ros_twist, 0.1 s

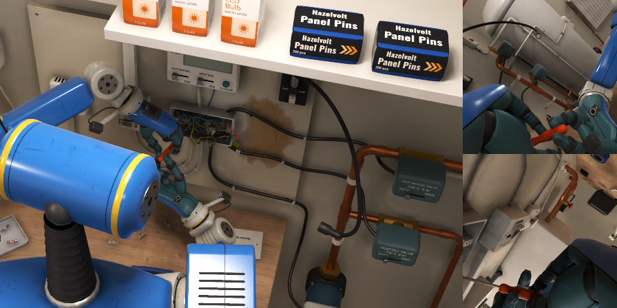R 578 -68 292, 21 18 96, 22 95 -22, 0, tips 12 37 124, 17 55 126, 6 45 63. L 599 -73 301, 15 -15 -98, 17 98 -13, 11, tips 15 -28 125, 15 -66 125, 7 -43 74. Camera -590 -215 1515, 70 0 -71, 6 -100 6

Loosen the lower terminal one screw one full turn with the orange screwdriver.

right_twist: {linear: {x: 0.023, y: -0.011, z: -0.006}, angular: {x: 0.27, y: 0.08, z: 0.10}}
right_gripper: {position: 0.000}
right_thumb: {thumb_x: 0.000, thumb_y: 0.000, thumb_z: 0.000}
right_index: {index_x: 0.000, index_y: 0.000, index_z: 0.000}
right_middle: {middle_x: 0.000, middle_y: 0.000, middle_z: 0.000}
left_twist: {linear: {x: 0.009, y: -0.013, z: -0.005}, angular: {x: 0.25, y: -0.06, z: -0.02}}
left_gripper: {position: 0.011}
left_thumb: {thumb_x: 0.000, thumb_y: 0.000, thumb_z: 0.000}
left_index: {index_x: 0.000, index_y: 0.000, index_z: 0.000}
left_middle: {middle_x: 0.000, middle_y: 0.000, middle_z: 0.000}
